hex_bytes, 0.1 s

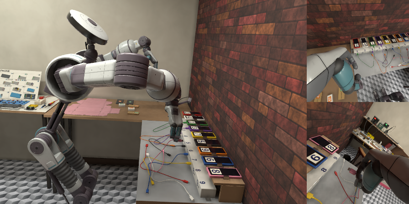R 134 504 1065, -4 100 -4, 4 -3 -100, 0, tips 24 48 134, 28 65 136, 9 56 79. L -28 288 1849, -33 81 -49, -90 -42 -8, 9, tips 24 -37 133, 26 -80 135, 9 -54 93. Base. Camera 707, 2 28 96, 100 -6 0

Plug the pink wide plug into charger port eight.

81B7DB8D38037E485BFFF800800800800800800800800800800800800800800800EC8800800800800800800800800800800800800
